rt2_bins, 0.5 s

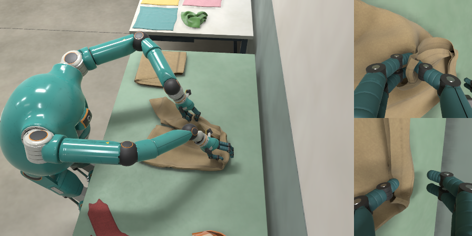R 793 -49 841, 71 0 -70, 70 -1 71, 43, tips 0 -31 145, 12 30 146, -12 29 146. L 644 123 892, 44 1 -90, 85 -32 42, 0, tips 0 6 146, 12 -6 147, -12 -5 147. Base. Camera 666 -918 2099, -7 65 -75, 100 7 -3

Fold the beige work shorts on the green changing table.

0 128 128 128 128 128 128 168 128 128 128 128 128 128 128 128 128 135 156 137 150 126 88 255 128 128 128 128 128 128 128 128 128 128 128 128
